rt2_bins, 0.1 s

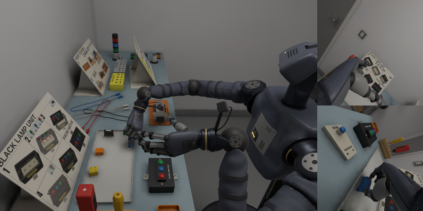R 634 -186 47, 46 5 -89, -11 99 0, 14, tips 15 26 124, 16 66 125, 6 43 73, -10 40 65, -21 39 59. L 533 112 349, 63 -76 -17, -76 -64 4, 96, tips 15 12 123, 21 -106 124, 4 -106 125, -13 -107 122, -28 -104 102. Base. Camera 566 624 753, -6 -84 -54, -100 4 5

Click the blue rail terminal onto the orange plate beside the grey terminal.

0 128 128 128 128 128 128 255 129 132 126 129 124 126 128 128 127 128 128 127 128 128 127 128 128 128 128 128 128 0 128 128 128 128 128 128 128 128 128 128 128 128 128 128 128 128 128 128
